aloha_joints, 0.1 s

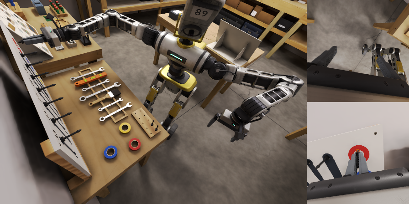R joints 108 90 -108 96 -1 -21 -89, 559 -562 338, 97 -26 0, -26 -97 0, 7. L joints 34 106 -24 126 107 -91 28, 286 392 212, 0 0 -100, 0 -100 0, 110. Torso joints 334. Base. Camera 752 215 760, -56 -25 -79, -57 81 16
[0.593, 1.858, -0.423, 2.199, 1.873, -1.580, 0.489, 1.00, 1.878, 1.572, -1.880, 1.681, -0.017, -0.373, -1.554, 0.06, 0.334, 0.000, 0.000, 0.000]

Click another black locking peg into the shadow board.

[0.593, 1.858, -0.424, 2.199, 1.873, -1.579, 0.489, 1.00, 1.869, 1.534, -1.879, 1.634, -0.031, -0.361, -1.528, 0.00, 0.334, 0.000, 0.000, 0.000]
